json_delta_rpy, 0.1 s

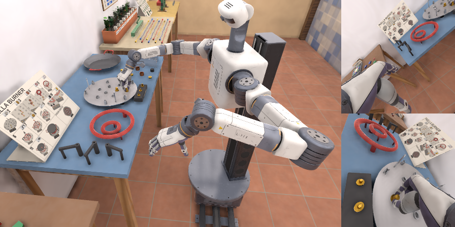R 608 -327 45, 0 0 -100, 80 60 0, 2, tips 15 35 124, 16 60 125, 7 45 63, -10 42 56, -22 42 51. L 421 410 222, 0 0 -100, -94 34 0, 96, tips 15 12 123, 21 -106 124, 4 -106 125, -13 -107 122, -28 -104 102. Base. Camera 489 931 819, -11 -77 -63, -99 14 -1

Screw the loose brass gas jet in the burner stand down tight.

{"right": {"rotation": {"roll": -0.2, "pitch": 0.4, "yaw": -8.0}, "grip": 0.00}}
